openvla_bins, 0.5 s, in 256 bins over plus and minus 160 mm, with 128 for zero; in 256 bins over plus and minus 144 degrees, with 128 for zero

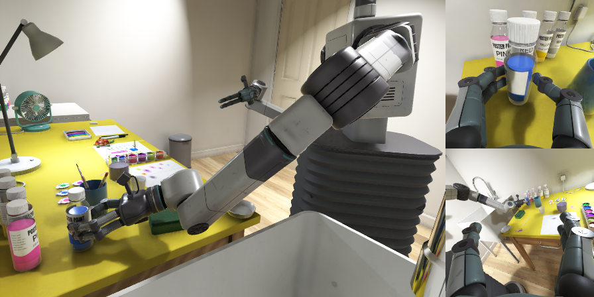R 60 -197 1106, -46 36 -81, -84 12 53, 126, tips 0 -75 146, 12 74 147, -12 74 147. L -303 158 585, -95 28 -14, -23 -31 92, 39, tips 0 29 145, 12 -27 147, -12 -28 147. Camera 404, 6 -95 -30

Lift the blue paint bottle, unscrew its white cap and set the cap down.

128 126 118 126 132 122 215 128 139 128 128 117 128 128 117 128 133 122 128 128 128 128 44 128 121 125 128 135 126 128 135 126
